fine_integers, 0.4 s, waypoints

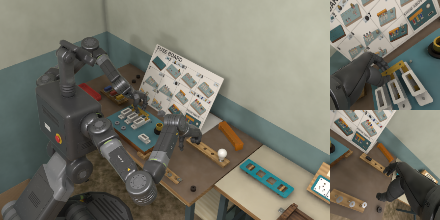R 357 -414 172, 1 0 -100, 100 0 1, 68, tips 15 5 124, 24 88 125, 6 88 125, -10 40 66, -21 39 60. L 428 16 80, -1 -1 -100, -100 0 1, 16, tips 15 -30 124, 23 -61 126, 6 -61 126, -10 -43 56, -22 -42 51. Base. Camera -507 -1193 1272, 53 58 -62, 74 -67 1
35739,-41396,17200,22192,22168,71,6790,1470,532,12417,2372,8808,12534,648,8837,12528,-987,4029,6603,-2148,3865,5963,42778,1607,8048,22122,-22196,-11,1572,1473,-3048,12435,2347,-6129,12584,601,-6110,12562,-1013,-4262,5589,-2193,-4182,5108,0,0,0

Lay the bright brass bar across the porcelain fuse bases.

35729,-41395,17204,22186,22162,60,6785,1470,513,12418,2366,8833,12527,642,8797,12531,-986,4021,6558,-2126,3868,5970,42845,1483,7496,22123,-22196,-13,84,1521,-4049,12153,2292,-5610,12393,560,-5595,12369,-1059,-4216,5638,-2155,-4181,5107,-8,-5,0
